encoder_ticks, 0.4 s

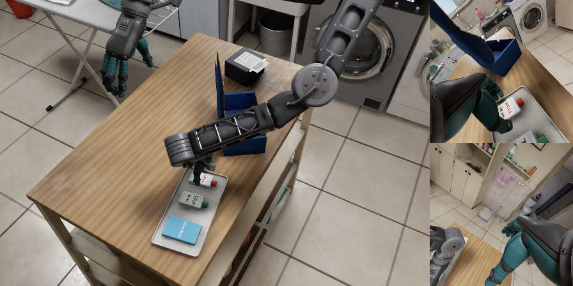R joints 51 47 -51 132 39 -98 63, 466 -147 1258, 0 0 -100, 100 0 0, 96, tips 15 -12 123, 21 106 124, 4 106 125, -13 107 122. L joints 44 0 -75 49 72 -88 -124, 406 -19 893, 9 2 -100, 98 18 9, 56, tips 15 -11 124, 21 -82 125, 4 -83 125, -12 -83 122. Torso joints 750. Base. Camera 983 370 1837, -56 -33 -76, -49 87 -1
2624,2578,1465,3549,2494,929,2769,96,15,-12,123,21,106,124,4,106,125,-13,107,122,2546,2049,1200,2609,2871,1052,633,56,15,-11,124,21,-82,125,4,-83,125,-12,-83,122,750,0,0,2048

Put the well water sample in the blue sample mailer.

2623,2579,1465,3549,2494,929,2769,96,15,-12,123,21,106,124,4,106,125,-13,107,122,2556,2004,1149,2498,2912,1105,581,57,15,-11,124,21,-83,125,4,-83,125,-12,-83,122,750,0,0,2048
